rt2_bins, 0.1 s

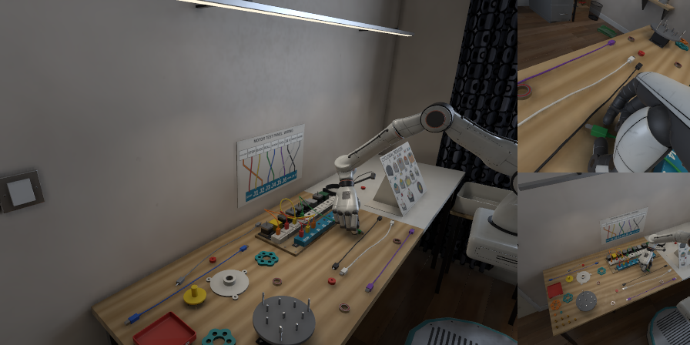R 580 115 10, -24 -8 -97, -27 96 -1, 12, tips 24 43 155, 24 91 157, 9 62 105, -14 57 94, -31 55 85. Base. Camera 212 1317 717, 56 -75 -35, -80 -60 1

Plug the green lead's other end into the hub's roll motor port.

0 128 128 128 128 128 128 235 128 130 128 129 126 128 128 128 128 128 128 128 128 128 128 128 128 128
